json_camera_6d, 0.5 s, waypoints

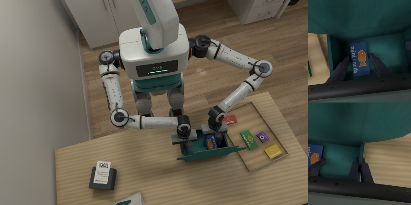R 171 278 1117, 12 70 71, -99 16 1, 9. L 335 238 1137, 12 71 70, -99 15 1, 73. Base. Camera 1174, -7 -43 -90
{"right": {"position": [0.171, 0.278, 1.117], "rotation": [0.103, 0.700, -0.706, -0.988, 0.157, 0.011], "gripper": 0.009}, "left": {"position": [0.335, 0.238, 1.137], "rotation": [0.103, 0.689, -0.718, -0.988, 0.154, 0.007], "gripper": 0.073}, "base": [0.000, 0.000, 0.000]}

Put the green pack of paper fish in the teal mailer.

{"right": {"position": [0.171, 0.279, 1.120], "rotation": [0.100, 0.691, -0.716, -0.988, 0.156, 0.013], "gripper": 0.000}, "left": {"position": [0.339, 0.203, 1.066], "rotation": [0.109, 0.692, -0.714, -0.987, 0.163, 0.007], "gripper": 0.073}, "base": [0.000, 0.000, 0.000]}
